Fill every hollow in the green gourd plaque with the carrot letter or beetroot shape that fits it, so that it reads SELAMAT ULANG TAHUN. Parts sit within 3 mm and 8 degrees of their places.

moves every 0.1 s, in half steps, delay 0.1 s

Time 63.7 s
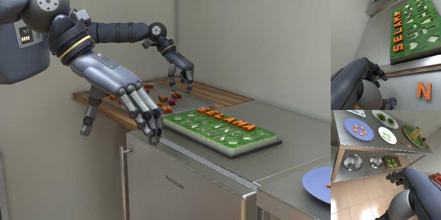C517 R479562429500600500598500479096t515488623i521606624m504606625r487607622l472604602e379500410 L510606660501600499416501554025t515481625i515425625m506457574r491459566l479461559e413556674

L446516583500540500500
L449518580500538500500
L457522571502536501500
L465522557502532501500
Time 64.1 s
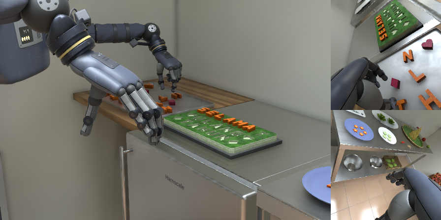C517 R479562429500600500598500479096t515488623i521606624m504606625r487607622l472604602e379500410 L498610677501600499434501575025t515481625i515425625m506457574r491459566l479461559e410556673

L479520535502520501500
L491514514
hold
L500502500
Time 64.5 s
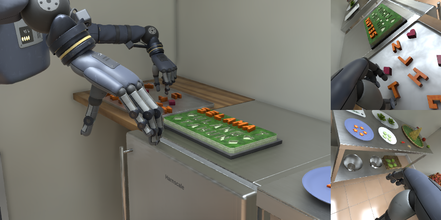C517 R479562429500600500598500479096t515488623i521606624m504606625r487607622l472604602e379500410 L494613683500600499444501583025t515481625i515425625m506457574r491459566l479461559e413555674

hold
L500500500
L500502500t500502500i500498500
L500512500
L500524500i500499500
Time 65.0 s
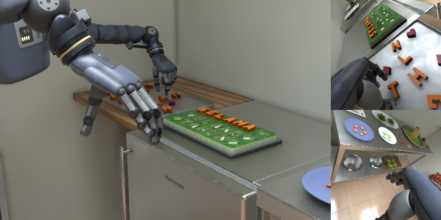C517 R479562429500600500598500479096t515488623i521606624m504606625r487607622l472604602e379500410 L494614683500600500444500583026t515482625i515424625m506457574r491459566l479461559e413556674

L498526499
L500520500
L500510500
hold
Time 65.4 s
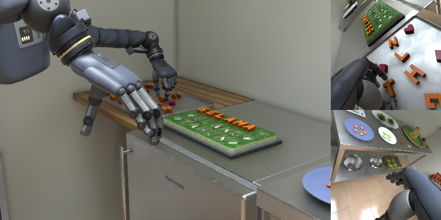C517 R479562429500600500598500479096t515488623i521606624m504606625r487607622l472604602e379500410 L494619683500600500444500583028t515483625i515424625m506457574r491459566l479461559e414557673

hold
hold
L500500500t500494500i500505500
L500502500
Lt500494500i500505500
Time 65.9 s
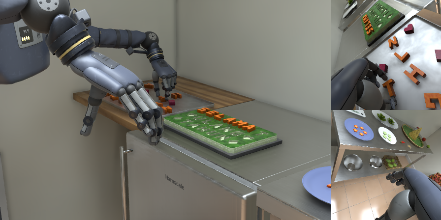C517 R479562429500600500598500479096t515488623i521606624m504606625r487607622l472604602e379500410 L494619683500600500444500583024t515480625i515426625m506457574r491459566l479461559e414558673

Lt500495500i500505500
Lt500495500i500505500
L500498500t500497499i500504499
L500486500t501492498i501508498m500500497r499500498l500499498
L503472497500498500500r499500497l501500497
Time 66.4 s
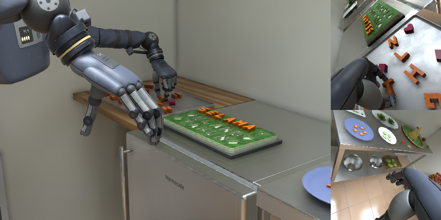C517 R479562429500600500598500479096t515488623i521606624m504606625r487607622l472604602e379500410 L494619683500600500444500583019t515477625i515429626m506457574r491459566l479461559e414558673

L510462485500486500500t501490498i501509498m500500497l501499497
L518460469500472500500m500500497r500500497l501499497
L535462443500466500500m500500497r500500497e479494503
L550464422500466500500m500500497l500500498
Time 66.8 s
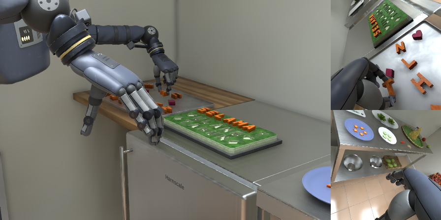C517 R479562429500600500598500479096t515488623i521606624m504606625r487607622l472604602e379500410 L496612680500600500435500576018t515476624i515430625m506457571r490460562l479460556e410557673

L557470410500464500500m500500497r500499497l500500498
L560476407500464500500
L560482407498464499500t500491498m500500497r500499497l500499498
L558484408498464499500
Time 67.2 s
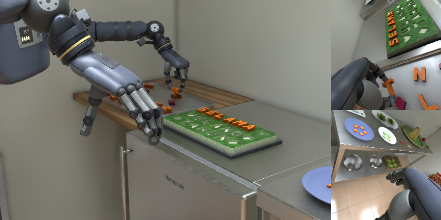C517 R479562429500600500598500479096t515488623i521606624m504606625r487607622l472604602e379500410 L508605662499600500418499557018t515476624i515430625m506456567r490459559l479460553e412554674

L558486405497464500500m500500497r500499498l500499498
L560488407500464500500
L558492408500464500500e574504486
L557494412498466499500m500499499r500499499e572544464
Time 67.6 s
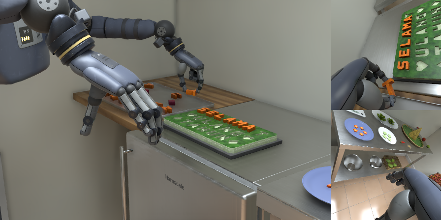C517 R479562429500600500598500479096t515488623i521606624m504606625r487607622l472604602e379500410 L521602642499600500406499533018t515476624i515430625m506456564r490458557l478459551e424549676

L559494411498466499500e574574442
L561494408500464500500
L561496405500464500500
L561496405501464498500
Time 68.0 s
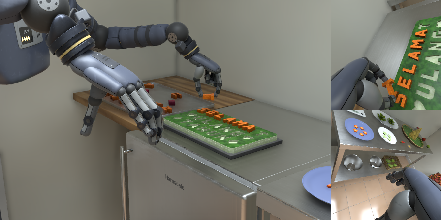C517 R479562429500600500598500479096t515488623i521606624m504606625r487607622l472604602e379500410 L534601623499600499400499508018t515476624i515430625m506456563r490457556l478459551e441563664

L561500405501464498500
L560502407501464498500
L560504407500466500500
L560506407500466500500
